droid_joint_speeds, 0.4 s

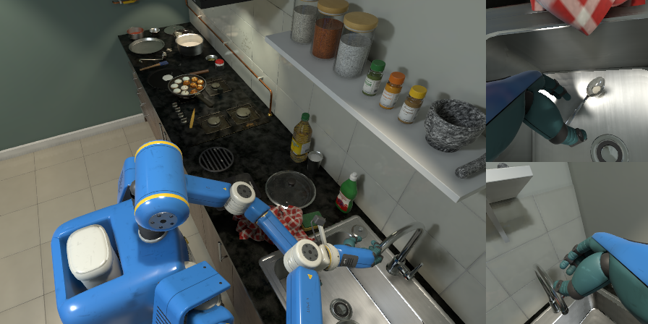R joints 72 101 -49 139 47 -72 148, 555 -275 1324, 78 40 -49, 50 -86 9, 22, tips 15 29 124, 21 66 125, 4 65 125. L joints 70 1 -85 58 62 -74 -155, 558 -150 835, 51 -42 -75, 39 -67 63, 69, tips 15 -9 124, 21 -84 125, 3 -103 124. Torso joints 686. Base. Camera 48 -543 2105, 31 63 -71, 90 -44 1

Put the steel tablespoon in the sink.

[0.00, 0.00, 0.00, 0.00, 0.00, 0.00, 0.00, 0.76, 0.000, 0.000, 0.000, 0.000, 0.000, 0.000, 0.000, 0.000, 0.000, 0.29, 0.29, 0.24, 0.62, 0.19, -0.42, 0.22, 0.38, 0.000, 0.000, 0.000, 0.000, 0.000, 0.000, 0.001, 0.016, 0.002, 0.000, 0.000, 0.000, 0.000]
